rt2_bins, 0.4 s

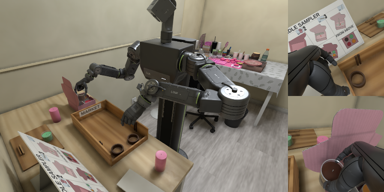R 406 -426 147, 37 36 -86, 70 -71 0, 30, tips 12 10 104, 12 68 105, 5 38 52, -9 36 47, -18 35 43. L 436 84 211, -2 -30 -95, -100 6 0, 34, tips 13 -7 104, 13 -71 105, 5 -36 62, -8 -34 55, -18 -33 50. Base. Camera 815 512 682, -65 -57 -51, -67 75 1

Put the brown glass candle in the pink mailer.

0 133 115 116 116 143 119 207 128 128 128 128 128 128 128 128 128 128 128 128 128 128 128 128 128 128 128 128 128 147 128 128 128 128 128 128 128 128 128 128 128 128 128 128 128 128 128 128
